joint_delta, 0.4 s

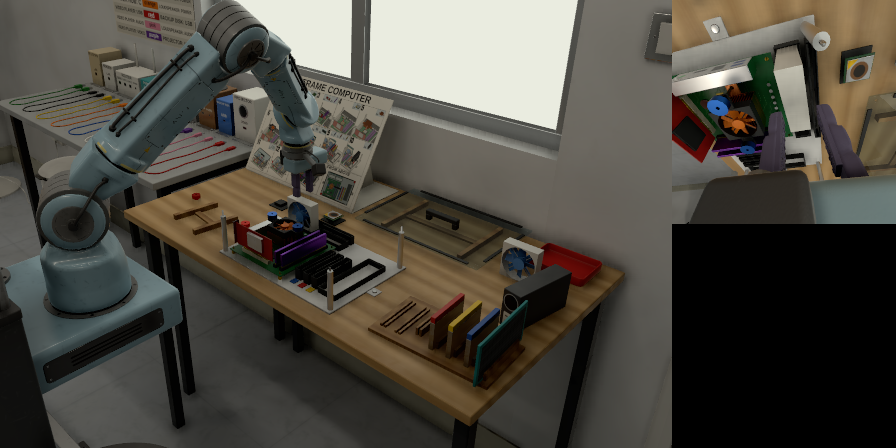R joints 30 44 38 104 -51 53 -76, 569 -32 113, 0 -1 -100, 100 -1 0, 30. Torso joints 474. Base. Camera -375 -1028 742, 65 60 -46, 68 -73 0

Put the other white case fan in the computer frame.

R489527497372503604403503 B500500500
